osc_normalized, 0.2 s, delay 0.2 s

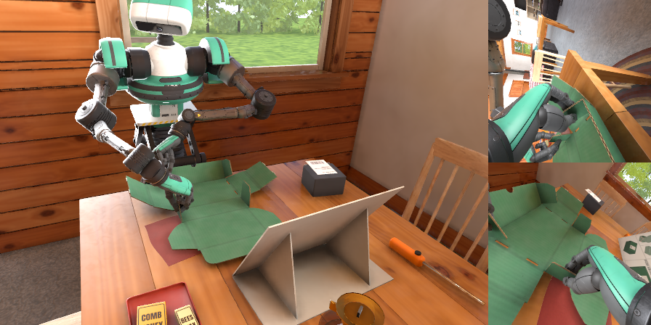R 598 -117 46, -9 -1 -100, 1 100 -1, 0, tips 14 40 124, 23 52 125, 6 52 126, -10 41 58, -21 41 52. L 413 -110 62, 56 -2 -83, 2 100 -1, 0, tips 17 -40 124, 25 -52 124, 8 -53 126, -10 -41 58, -21 -40 52. Base. Camera 1428 -318 607, -80 40 -44, 43 90 4

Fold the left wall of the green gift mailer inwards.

[-0.039, 0.001, 0.045, -0.003, -0.062, -0.001, 0.99, 0.000, 0.000, 0.000, 0.000, 0.000, 0.000, 0.000, 0.000, 0.000, 0.000, 0.000, 0.000, 0.000, 0.000, 0.000, 0.028, 0.005, -0.026, 0.001, -0.029, -0.008, 1.00, 0.000, 0.000, 0.000, 0.000, 0.000, 0.000, 0.000, 0.000, 0.000, -0.006, -0.009, -0.007, -0.004, -0.011, -0.010, 0.000, 0.000, 0.000]
